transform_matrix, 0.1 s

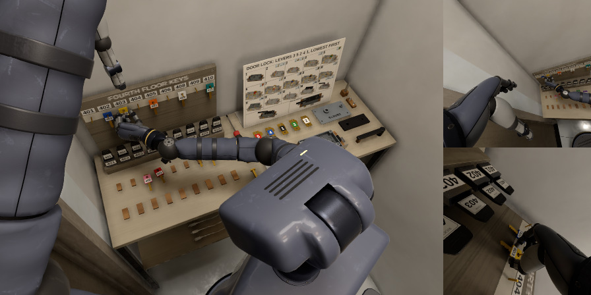R 752 -100 222, 90 -44 1, 44 90 1, 13, tips 15 27 124, 15 66 125, 6 44 70, -10 40 62, -21 39 56. L 412 48 762, 0 0 -100, -100 0 0, 96, tips 15 12 123, 21 -106 124, 4 -106 125, -13 -107 122, -28 -104 102. Base. Camera 53 176 1061, 37 -40 -84, -73 -69 1
right matrix: 0.013 0.436 0.900 0.752 0.003 0.900 -0.436 -0.100 -1.000 0.008 0.011 0.222; gripper: 0.013; thumb: 0.015 0.027 0.124; index: 0.015 0.066 0.125; middle: 0.006 0.044 0.070; ring: -0.010 0.040 0.062; little: -0.021 0.039 0.056
left matrix: 0.000 -1.000 0.000 0.412 -1.000 0.000 -0.001 0.048 0.001 0.000 -1.000 0.762; gripper: 0.096; thumb: 0.015 0.012 0.123; index: 0.021 -0.106 0.124; middle: 0.004 -0.106 0.125; ring: -0.013 -0.107 0.122; little: -0.028 -0.104 0.102
base: 0.000 0.000 0.000

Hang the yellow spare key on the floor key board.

right gripper: 0.000; thumb: 0.016 0.035 0.122; index: 0.016 0.058 0.123; middle: 0.006 0.044 0.067; ring: -0.010 0.040 0.059; little: -0.021 0.039 0.054
